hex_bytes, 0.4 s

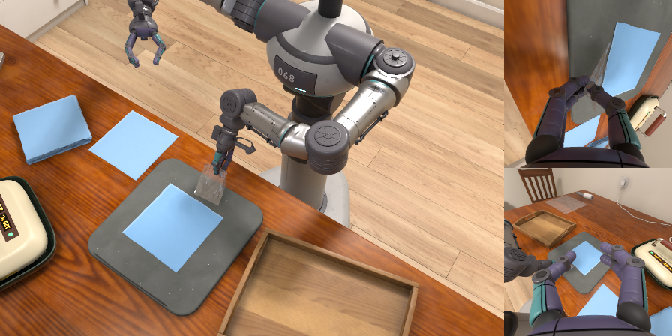R -221 697 742, 12 34 -93, -98 -13 -17, 26, tips 0 -19 96, 8 18 97, -8 18 97. L -90 948 646, -30 84 -44, -48 -54 -69, 0, tips 0 2 97, 8 -4 98, -8 -4 98. Camera 1011, -1 82 57, 100 1 0

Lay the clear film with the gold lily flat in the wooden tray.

800800800800800800AF48008008008008008008008008008729096A4800800800FFF800800800800800800800800800
